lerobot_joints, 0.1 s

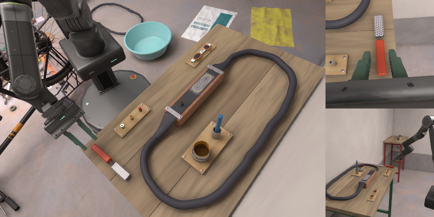R joints 29 38 85 62 36 90, 615 -209 880, 71 20 -67, 27 -96 0, 32. Torso joints 366. Camera 995 -108 1462, -48 23 -84, 57 82 -11
{"j1.pos": 28.9, "j2.pos": 37.8, "j3.pos": 85.2, "j4.pos": 62.3, "j5.pos": 36.1, "j6.pos": 89.8, "grip.pos": 29, "t1.pos": 365.7}

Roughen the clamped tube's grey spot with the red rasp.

{"j1.pos": 28.7, "j2.pos": 39.0, "j3.pos": 84.8, "j4.pos": 63.3, "j5.pos": 35.5, "j6.pos": 88.7, "grip.pos": 29, "t1.pos": 365.6}
